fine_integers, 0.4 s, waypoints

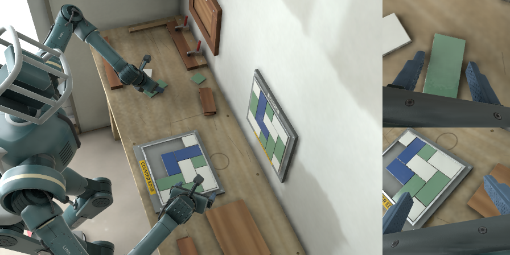R 525 -156 152, 34 67 -65, 89 -45 0, 104. L 431 433 21, 48 39 -79, 64 -77 0, 61. Base. Camera 381 -977 1562, 9 60 -79, 99 -12 2
52459,-15602,15195,-21461,-13189,-9812,10413,43056,43259,2079,-26129,-9394,-9015,6113,0,0,0

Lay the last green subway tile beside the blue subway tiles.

52457,-15606,15192,-21460,-13188,-9812,10413,43075,43249,1980,-26134,-9399,-9015,3913,-3,4,1
